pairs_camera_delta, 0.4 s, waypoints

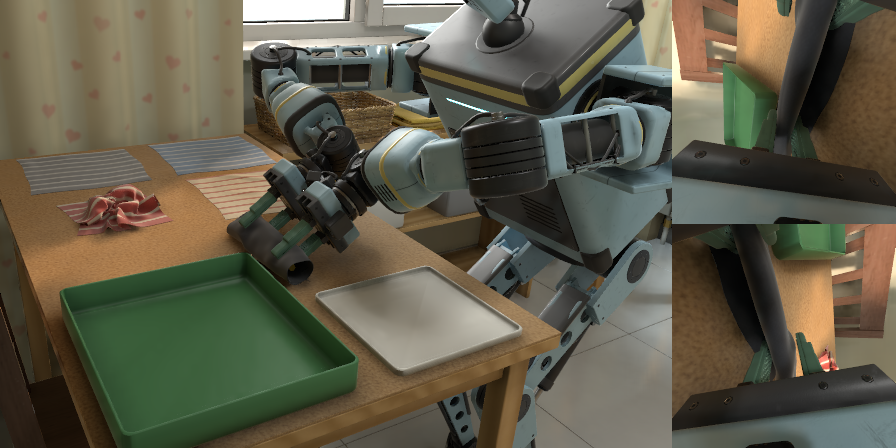R -143 9 1158, -72 67 -18, -45 -66 -60, 33. L -82 53 1070, -73 66 -19, 44 66 60, 20. Base. Camera 506, 5 -92 -40

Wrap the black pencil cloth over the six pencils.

R: position x=+8 y=-10 z=+1 rotation rx=+1.5 ry=+1.1 rz=-2.4 grip=-1 | L: position x=+0 y=+0 z=+0 rotation rx=+0.1 ry=+0.1 rz=-0.1 grip=-2 | base forward=+0 left=+0 turn_left=+0.0
